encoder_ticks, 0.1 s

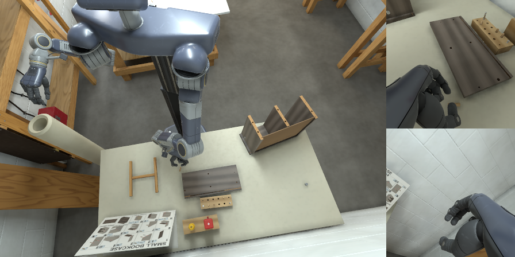R joints -50 -47 127 124 102 -82 -37, 298 -412 1334, 52 -1 -86, 82 27 50, 30, tips 15 24 124, 23 69 125, 6 69 126, -10 40 66, -21 39 59. L joints 7 39 -132 66 35 -84 -129, 308 149 834, 57 6 -82, 38 -90 20, 8, tips 17 -30 106, 18 -64 108, 6 -43 74, -10 -40 66, -21 -39 60. Torso joints 821. Base. Camera 507 409 2031, -35 -20 -91, -32 94 -8
1483,1518,3495,3459,3208,1119,1623,30,15,24,124,23,69,125,6,69,126,-10,40,66,-21,39,59,2129,2496,549,2804,2445,1090,577,8,17,-30,106,18,-64,108,6,-43,74,-10,-40,66,-21,-39,60,821,0,0,2048

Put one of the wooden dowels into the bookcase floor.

1483,1518,3495,3459,3209,1119,1622,30,15,25,124,23,69,125,6,69,126,-10,40,66,-21,39,59,2071,2480,539,2752,2445,1081,516,8,18,-30,106,17,-64,108,6,-43,73,-10,-40,66,-21,-39,59,821,0,0,2048
